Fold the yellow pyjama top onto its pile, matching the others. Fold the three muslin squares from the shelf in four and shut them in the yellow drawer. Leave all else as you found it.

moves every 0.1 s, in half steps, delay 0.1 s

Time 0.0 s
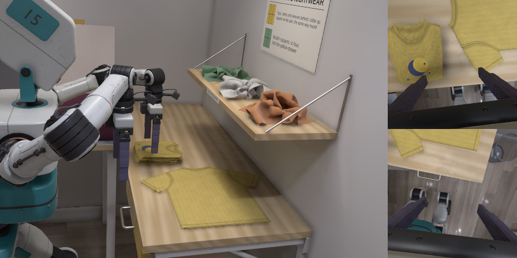C521 R458632495500600500530500405128e447577422 L471653585500600500530500405128e415603632

hold
E510497
E535490
E568481
E596473
E608469
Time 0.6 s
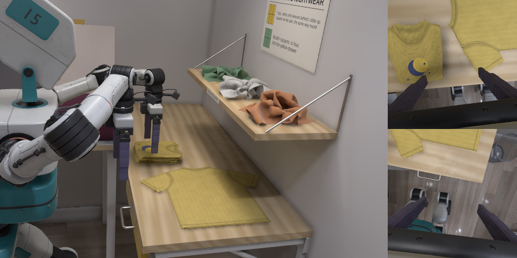C521 R458632495500600500530500405128e447577422 L471653585500600500530500405128e415603632

E602470
E576478
hold
hold
hold
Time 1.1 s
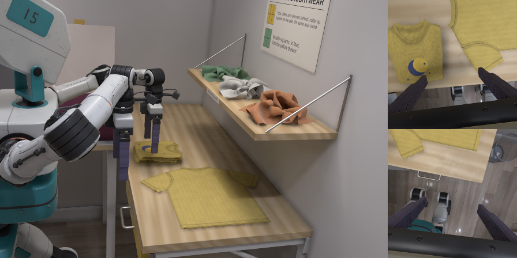C521 R458632495500600500530500405128e447577422 L471653585500600500530500405128e415603632

hold
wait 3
E494496
E471483
E439465
E409448
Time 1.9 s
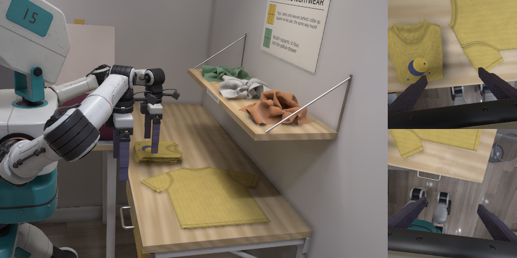C521 R458632495500600500530500405128e447577422 L471653585500600500530500405128e415603632

E393439
E397441
E420454
hold
hold
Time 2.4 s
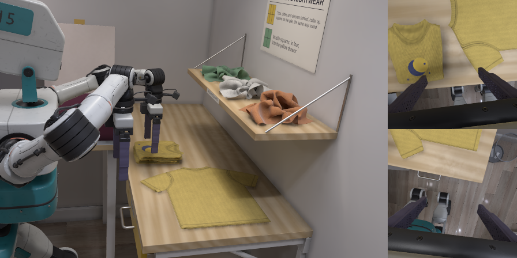C521 R458632495500600500530500405128e447577422 L471653585500600500530500405128e415603632

hold
hold
hold
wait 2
E500505
E500525
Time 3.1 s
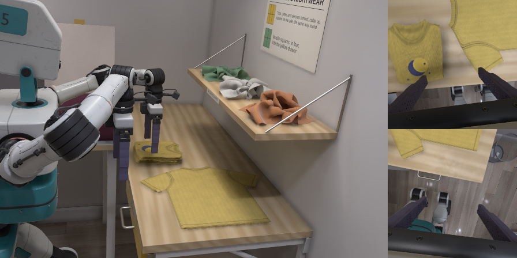C521 R458632495500600500530500405128e447577422 L471653585500600500530500405128e415603632

E500556
E500590
E500615
E500626
E500619
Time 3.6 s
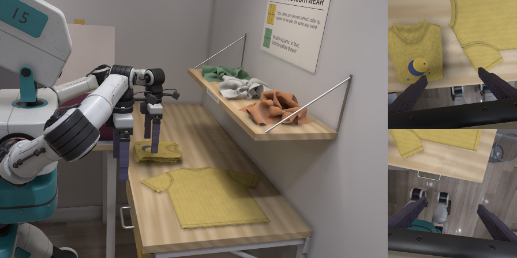C521 R458632495500600500530500405128e447577422 L471653585500600500530500405128e415603632

E500597
E500563
hold
hold
hold
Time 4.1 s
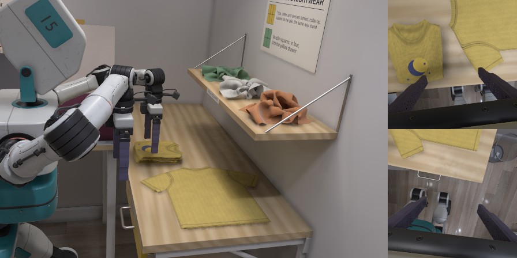C521 R458632495500600500530500405128e447577422 L471653585500600500530500405128e415603632

hold
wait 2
R531514501500500500489 L503508476500492500486
R561526504500502500477 L506514452500484500473
R574534504 L509520442500482500500
R570534504500502500466e521512515 L508518446500482500460
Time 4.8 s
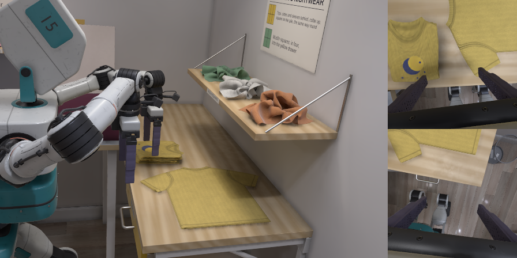C521 R466636496500600500529500404128e451580424 L472655578500600500537500407128e419603628

R565534505501502498500 L504518451500482500461
R564536503501502498472 L505520456500484500469
R561538504501502498500 L506520458498484499500
R560538503501502498488 L505520462498482499487
R555538504501502498500 L504520466500482500500
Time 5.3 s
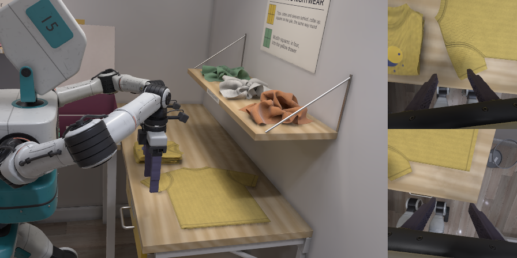C521 R484646497499600500528500404073e456585428 L474660566500600500552500415063e425604621

R551540505501502498489e516510517 L503520470500482500494
R549542504 L502522473500486500500
R547542504501502498492 L501524477498488499494
R545546503 L503526478498490499500
R545550503501500498492 L502526480500490500494
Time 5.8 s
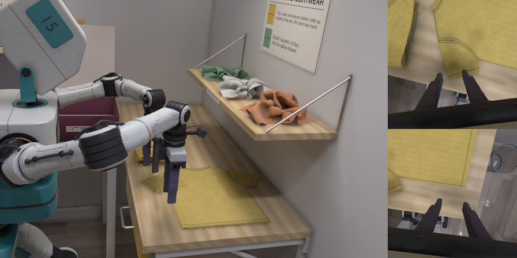C521 R497658498499600500526500403052e462589433 L475666558500600500564500423049e428607616

R543554504501500498500 L501526482500490500500
R539554503500500500492 L501526484500490500494
R530548503 L501522490500490500500
R520540502 L500518494500492500500
R510530501 L499516496
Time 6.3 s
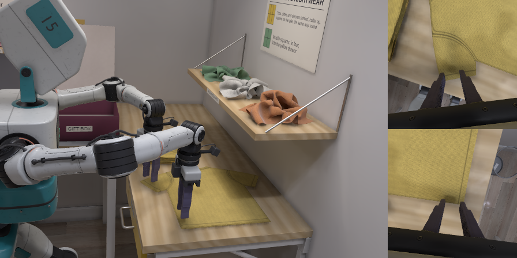C521 R507672499499600500526500404036e466596438 L475673554500600500571500429037e430609614

R502520501e501500502 L501514498500498500500
R499514502 L500512500
R499508502 L500510500
R500504500 L500506500
hold
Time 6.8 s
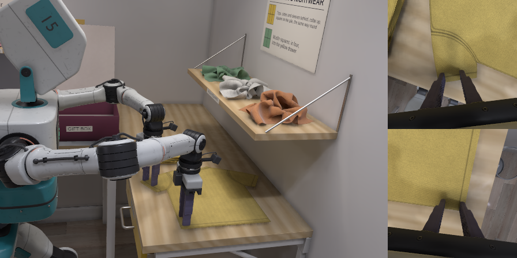C521 R508676500500600500526500404036e467596438 L475676554499600500572501431037e430611614

hold
R500504500 L500504500
R500512500 L500510500
R500514500 L500514500
R500510500
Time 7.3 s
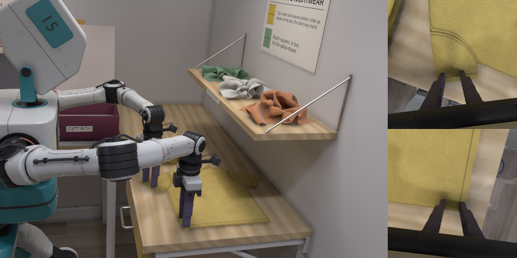C521 R508678500500600500526500403036e467597438 L475678554500600500572500430037e430612614

R500510500
L500506500500500500500
R500508500500500500500
hold
hold
hold
